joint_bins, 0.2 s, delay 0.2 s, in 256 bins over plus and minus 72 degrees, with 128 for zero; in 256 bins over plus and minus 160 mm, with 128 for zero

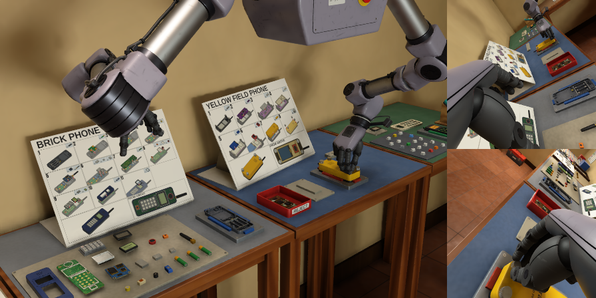R joints -24 36 90 75 -72 -107, 188 -393 56, 0 -1 -100, -4 100 -1, 6, tips 14 36 124, 21 58 125, 5 55 125, -11 40 60, -27 38 55. L joints -18 53 125 90 -68 -58, 320 281 289, 0 -17 -98, -18 97 -17, 96, tips 15 12 123, 26 -105 124, 5 -106 125, -16 -106 122, -40 -102 103. Torso joints 731. Base. Camera -832 924 767, 73 -58 -36, -63 -78 -3

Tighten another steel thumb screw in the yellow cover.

117 125 136 114 157 167 0 128 128 128 128 128 128 128 128 128 128 128 128 128 128 128 128 128 128 128 128 128 255 128 128 128 128 128 128 128 128 128 128 128 128 128 128 128 128 128 128 128
